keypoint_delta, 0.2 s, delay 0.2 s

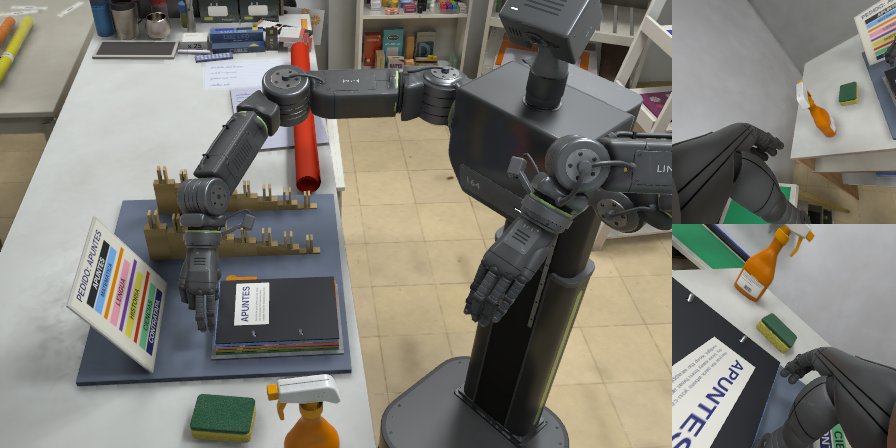R -210 930 833, 1 99 -10, -3 -10 -99, 70, tips 12 -2 104, 20 80 105, 5 81 105, -8 34 55, -18 33 50. L 223 684 649, 0 100 0, 75 0 66, 81, tips 13 10 103, 18 -89 104, 3 -90 105, -11 -90 102, -24 -88 86. Base. Camera 990, 1 66 75, 100 -1 0

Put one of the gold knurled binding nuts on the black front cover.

R496483504507497468491505535t500517500i500483500m500485500r500500500l500500499 L500500500500500500500500500 B500500500
